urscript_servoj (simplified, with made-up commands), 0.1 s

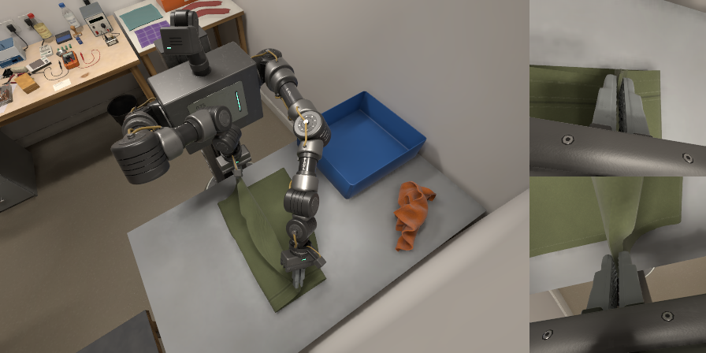R joints 120 7 -97 133 -67 20 40, 335 -58 172, 0 -1 -100, -3 -100 1, 5. L joints 93 -7 -114 48 -36 4 -34, 752 -82 75, 49 -40 -77, -23 -92 33, 5. Torso joints 634. Camera 877 -187 996, -49 21 -85, 52 85 -9
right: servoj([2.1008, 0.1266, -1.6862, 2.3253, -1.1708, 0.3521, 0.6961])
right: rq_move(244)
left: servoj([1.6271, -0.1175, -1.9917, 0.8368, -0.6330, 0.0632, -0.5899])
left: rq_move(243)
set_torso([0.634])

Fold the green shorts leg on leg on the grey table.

right: servoj([2.0593, 0.0430, -1.7000, 2.2714, -1.1703, 0.3030, 0.7152])
right: rq_move(247)
left: servoj([1.6119, -0.0706, -1.9795, 0.8697, -0.5945, 0.0767, -0.6096])
left: rq_move(248)
